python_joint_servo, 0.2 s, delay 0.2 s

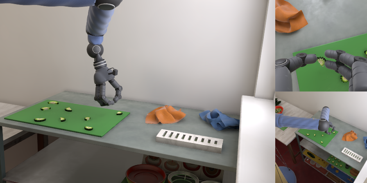R joints 85 119 -105 105 -81 -20 -33, 122 -939 87, -25 -24 -94, -37 92 -14, 19, tips 0 -22 158, 15 18 159, -15 21 160. Torso joints 861. Base. Camera -1106 -301 515, 82 -51 -26, -52 -85 5
arm.servo_j([1.476, 2.078, -1.838, 1.831, -1.414, -0.355, -0.579])
arm.gripper.move(0.019)
arm.move_thumb(0.000, -0.022, 0.158)
arm.move_index(0.015, 0.018, 0.159)
arm.move_middle(-0.015, 0.021, 0.160)
torso.move(0.861)
base.move(0.000, 0.000, 0.000)

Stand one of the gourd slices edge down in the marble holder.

arm.servo_j([1.380, 2.100, -1.874, 1.823, -1.426, -0.535, -0.705])
arm.gripper.move(0.015)
arm.move_thumb(0.000, -0.020, 0.158)
arm.move_middle(-0.015, 0.018, 0.159)
torso.move(0.862)
